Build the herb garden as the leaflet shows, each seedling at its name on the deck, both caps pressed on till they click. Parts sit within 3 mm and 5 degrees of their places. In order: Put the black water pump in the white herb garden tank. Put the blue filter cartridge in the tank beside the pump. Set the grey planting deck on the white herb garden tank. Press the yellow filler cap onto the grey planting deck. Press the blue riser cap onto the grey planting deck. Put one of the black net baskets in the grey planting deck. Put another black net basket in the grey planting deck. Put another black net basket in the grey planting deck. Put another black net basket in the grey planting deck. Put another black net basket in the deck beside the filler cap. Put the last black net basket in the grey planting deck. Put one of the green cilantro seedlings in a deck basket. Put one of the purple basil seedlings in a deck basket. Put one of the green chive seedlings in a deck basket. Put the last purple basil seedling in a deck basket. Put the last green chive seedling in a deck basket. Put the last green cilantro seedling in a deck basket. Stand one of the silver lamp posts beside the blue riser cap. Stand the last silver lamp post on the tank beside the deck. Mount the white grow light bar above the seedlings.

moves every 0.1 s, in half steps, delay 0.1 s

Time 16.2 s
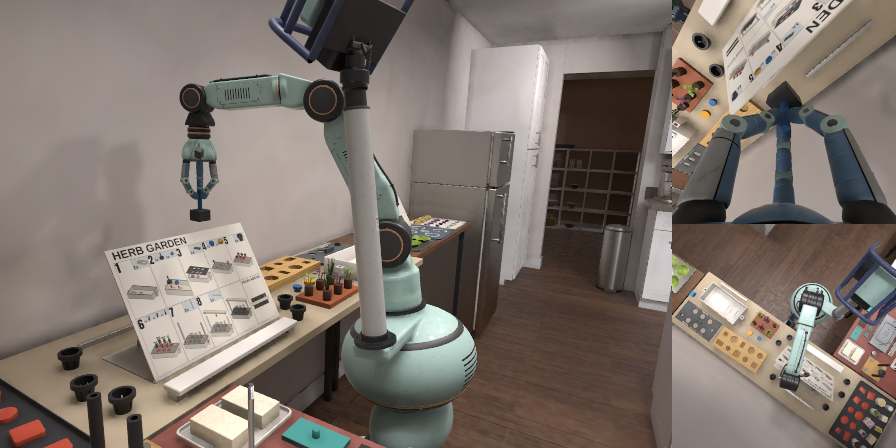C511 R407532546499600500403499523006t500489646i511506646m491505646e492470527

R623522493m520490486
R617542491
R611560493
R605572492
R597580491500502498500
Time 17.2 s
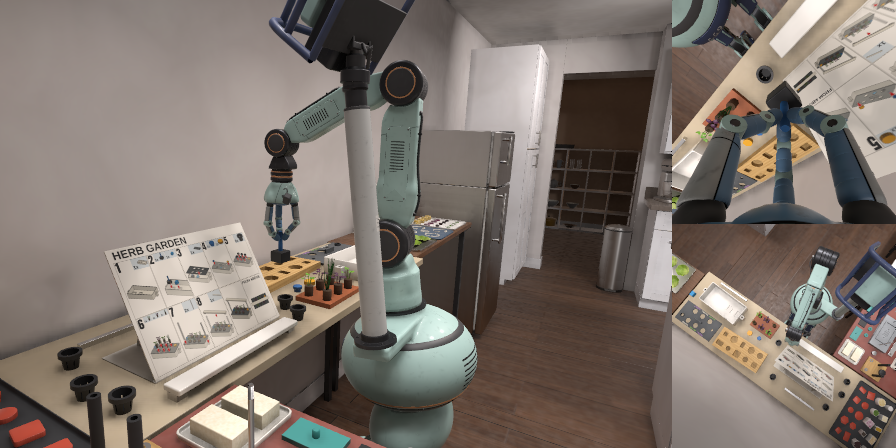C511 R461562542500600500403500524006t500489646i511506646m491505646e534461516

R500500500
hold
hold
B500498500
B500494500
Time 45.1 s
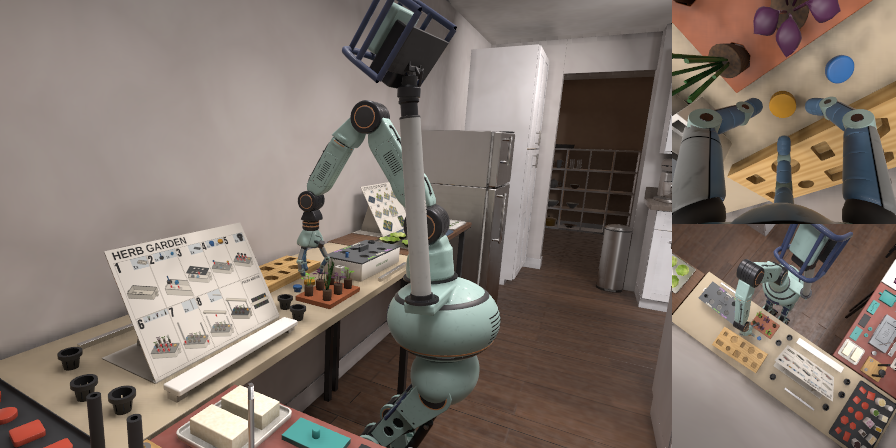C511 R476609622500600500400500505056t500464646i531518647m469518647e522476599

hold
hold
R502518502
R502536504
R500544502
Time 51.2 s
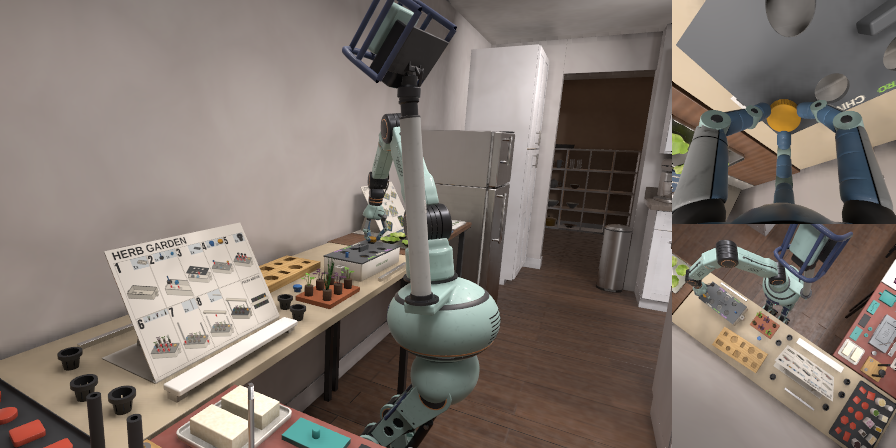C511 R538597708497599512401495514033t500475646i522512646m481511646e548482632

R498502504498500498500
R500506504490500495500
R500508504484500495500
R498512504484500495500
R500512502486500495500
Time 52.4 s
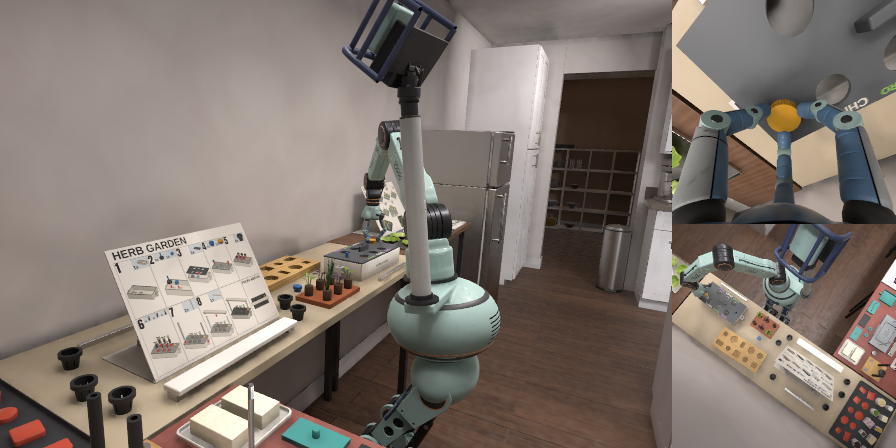C511 R538599709502600499401502515033t500475646i522512646m481512646e547488639

R500520498t500525487m531483479
R500522498
Rm531481478
hold
R500512500
R500504500
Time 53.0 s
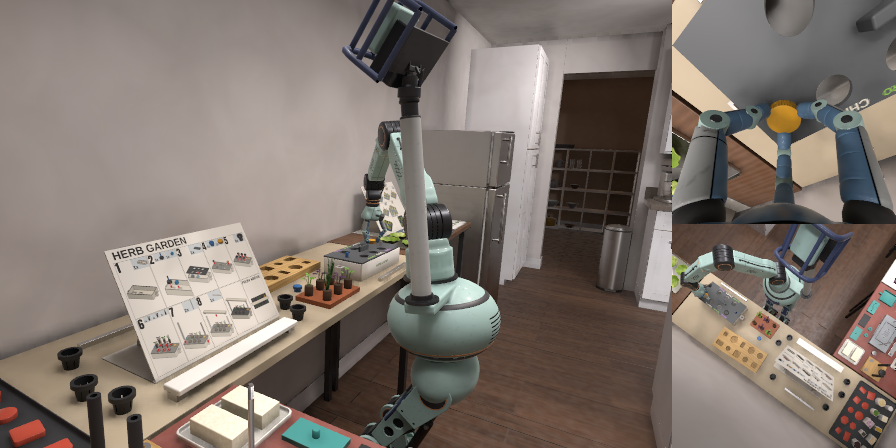C511 R538600709502600500401502515033t500475645i522512645m481511645e547489639

R500504498
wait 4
Rt500513495i482490492m517490491
Rt500499500i499500500m501500500
Rt500498500i502501500m498501500
Rt500497500i503502500m497502500
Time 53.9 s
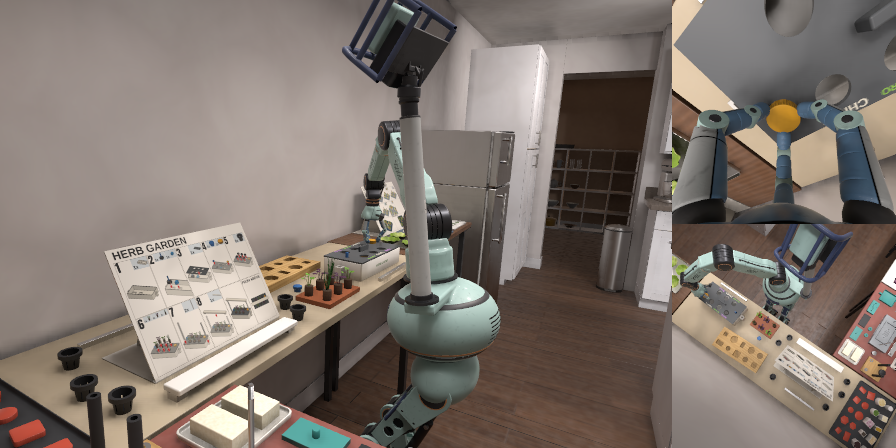C511 R538600709502600499401502514036t500472646i523513646m479512646e547488639

Rt500493500i506504500m492505500
Rt500492500i507504500m490506500
Rt500496501
Ri504503501m494504501
Ri501501501m496502501
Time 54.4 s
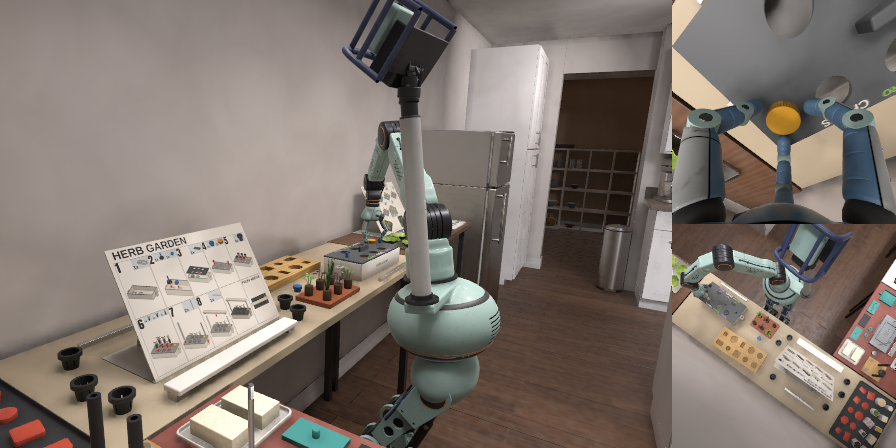C511 R538600709502600499401502514055t500465646i530517646m469518646e547488639

Ri501501501
hold
Rm499500501
hold
R500492502t500503500i497499500m503498500
R500474502t500501500i498499500m501499500
R500454500t500506499i491495498m509495498
R500438500t500512496i484491494m516491494
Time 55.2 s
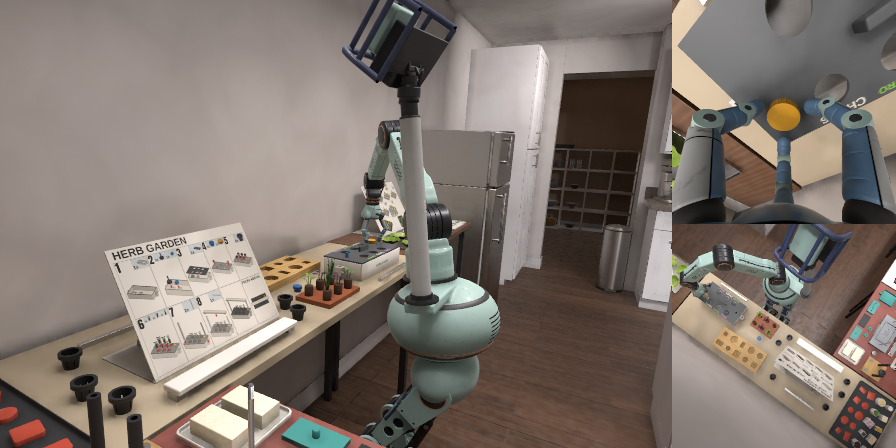C511 R538598709502600499401502515053t500467646i529517647m469518647e547487638

R500438500t500502499i497498499m503498499
R500448500t500496502i505503502m496502502
R500466500
R500484500
Rt500499500
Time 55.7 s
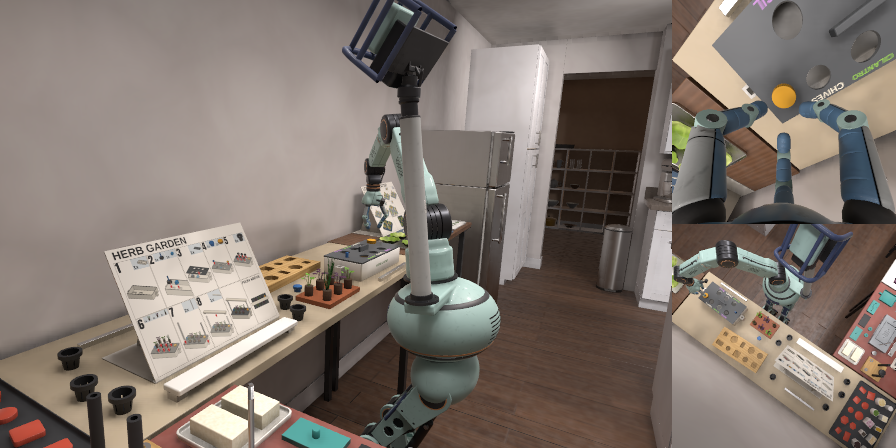C511 R538583709502600499401502515045t500469647i525515646m474515646e548483632

R500500500
hold
hold
B500503500
B500507500
B500510500
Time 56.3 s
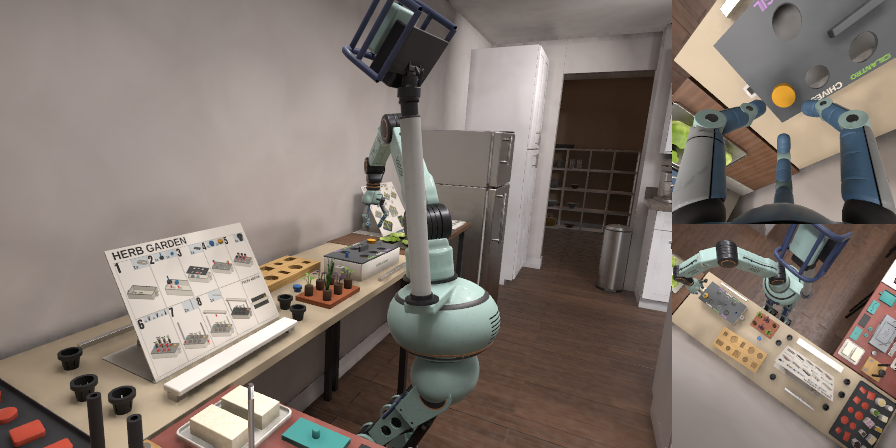C511 R537583709502600499401502515047t500468647i527516647m472516647e548482632

B500513501
B500517501
B499520501
B499523500
B500526500
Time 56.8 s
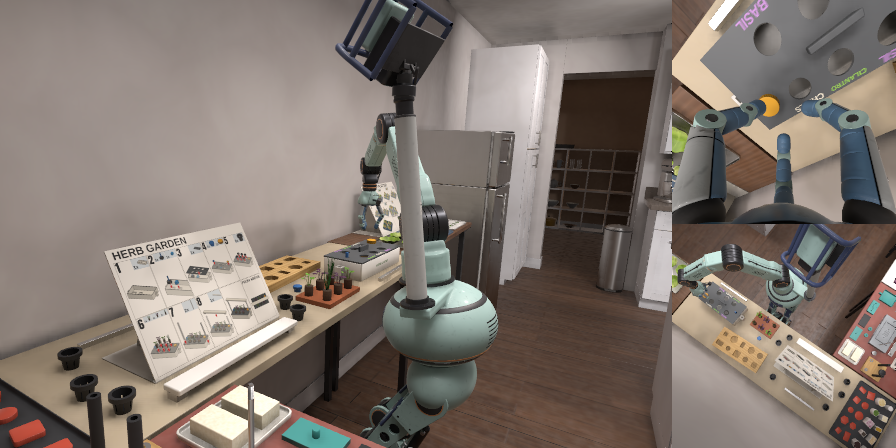C511 R532583701502600499401502514047t500468647i527516647m472516647e544483625

B500528501
R498500500 B500530501
B499533501
B499534501
B499536501
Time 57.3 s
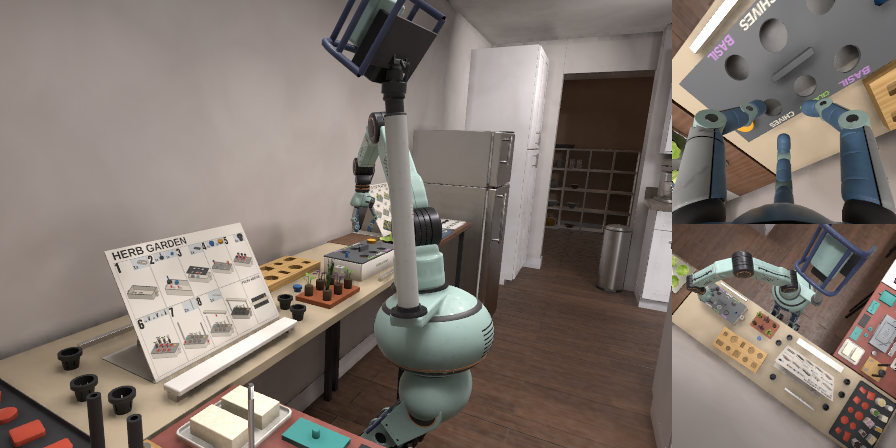C511 R524583687502600499401502514047t500468647i527516647m472516647e536483612

B500537501
B500538501
B500538501
B499539501
B499538501
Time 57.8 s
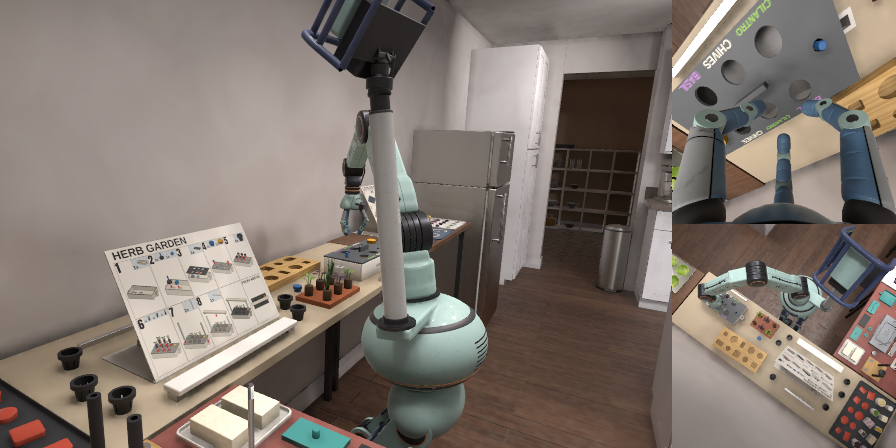C511 R513583669502600499401502514047t500468647i527516647m472516647e525483594

B499537501
B500538501
B500536501
B499535501
B499534501
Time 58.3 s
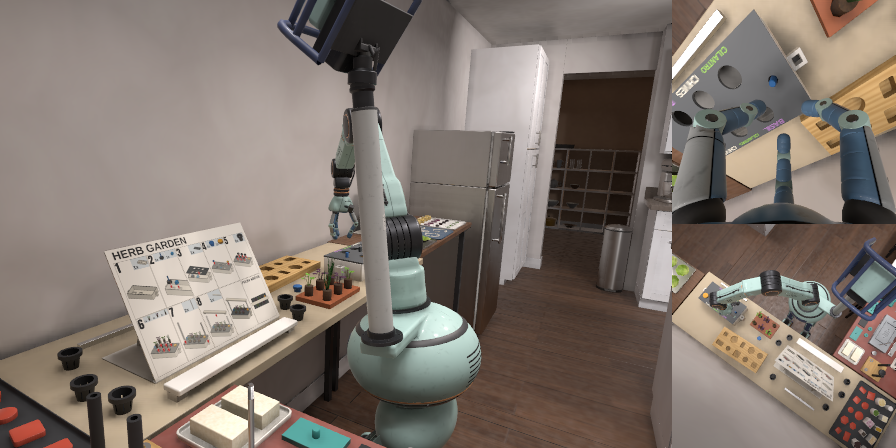C511 R502583651502600499401502513047t500468647i527516647m472516647e514483576

B500532501
B500530501
B500527501
B499525501
B499521501
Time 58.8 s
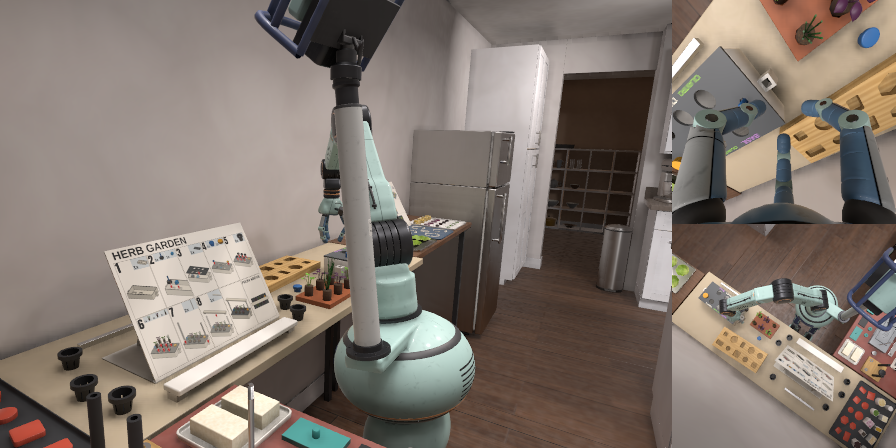C511 R493583636502600499401502513047t500468647i527516647m472516647e506483561

B500518501
B500515500
B500512500
B500509500
B500506500
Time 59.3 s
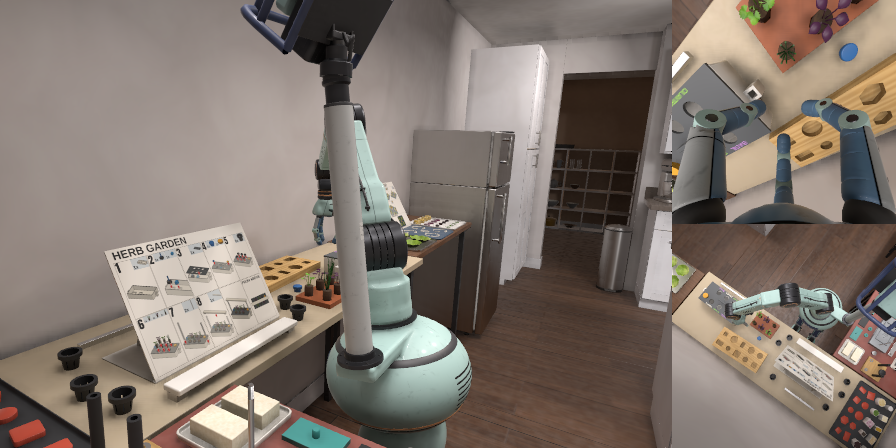C511 R489583629502600499401502513047t500468647i527516647m472516647e501483553

hold
hold
R498502500500498500500
R481506492500490500500
R459512483500480500500
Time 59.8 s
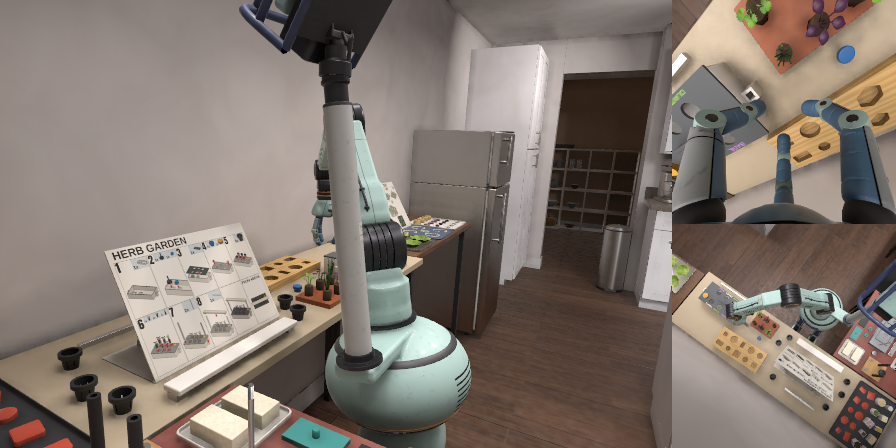C511 R488583628502600499401502511047t500468647i527516647m472516647e500483551

R440526467500472502500
R433538453502466502500
R439548437502464502500
R447554430500464502500
R463560431500466502500
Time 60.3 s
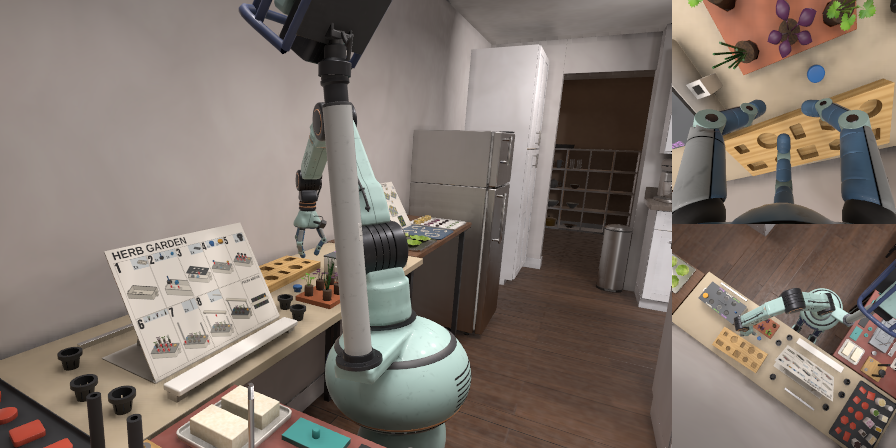C511 R472593615501600500402501482048t500468647i527516647m472516647e494482547

R477564438500470502500
R489556459500478500500
R496546478500484500500
R499526492500490502500
hold
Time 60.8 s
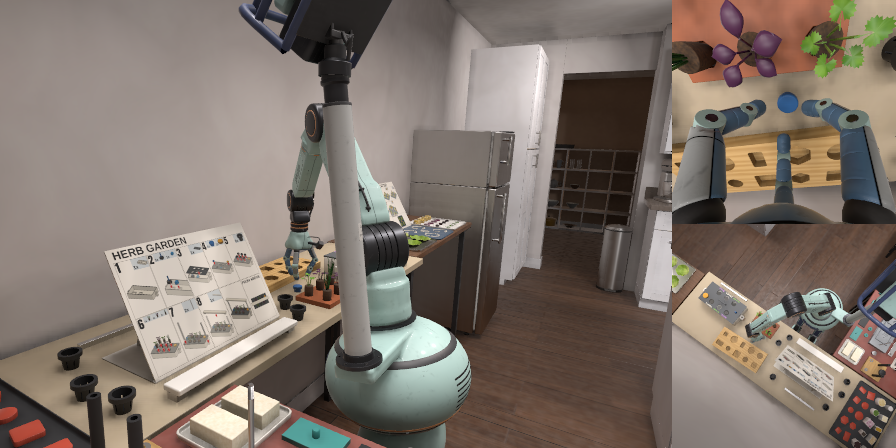C511 R467608603500600500408500460048t500468647i527516647m472516647e489483546

R500500500500500500500
hold
hold
hold
R498520500
R496540498
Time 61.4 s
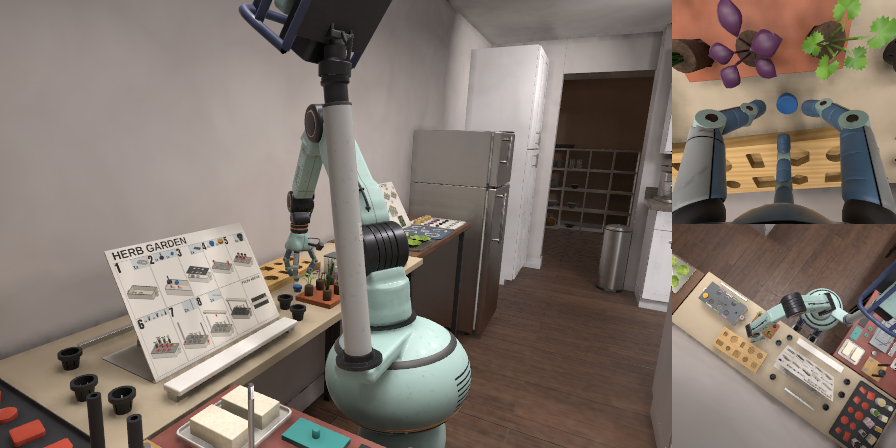C511 R467608604500600500409500459048t500468647i527516647m472516647e489483547

R496546498
R498540500
R500524500
hold
hold
